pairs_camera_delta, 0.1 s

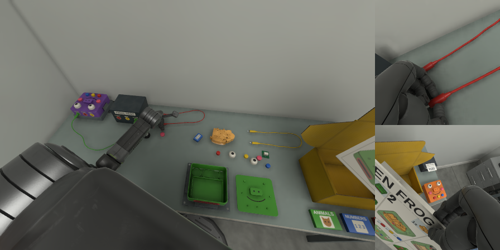R 515 52 76, -20 69 70, 85 -24 47, 0, tips 16 41 124, 21 53 125, 4 51 124, -13 49 122, -27 51 108. L -136 4 846, 9 60 79, 16 78 -61, 2, tips 18 -34 106, 18 -60 107, 6 -43 74, -10 -41 66, -22 -39 59. Base. Head 30 52. Camera 664, 0 -62 -79

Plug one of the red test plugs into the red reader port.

R: position x=+0 y=-1 z=-1 thumb thumb_x=+1 thumb_y=+30 thumb_z=-16 index index_x=-2 index_y=-21 index_z=-11 middle middle_x=+1 middle_y=-9 middle_z=-5 ring ring_x=+1 ring_y=-3 ring_z=-1 little little_x=+0 little_y=+0 little_z=+0 | L: position x=+0 y=+0 z=+0 grip=-2 thumb thumb_x=+0 thumb_y=-2 thumb_z=+0 index index_x=+1 index_y=+4 index_z=+0 middle middle_x=+0 middle_y=+0 middle_z=+0 ring ring_x=+0 ring_y=+0 ring_z=+0 little little_x=+1 little_y=+0 little_z=-1 | base forward=+0 left=+0 turn_left=+0.0 | head pan=+0.1 tilt=+0.0
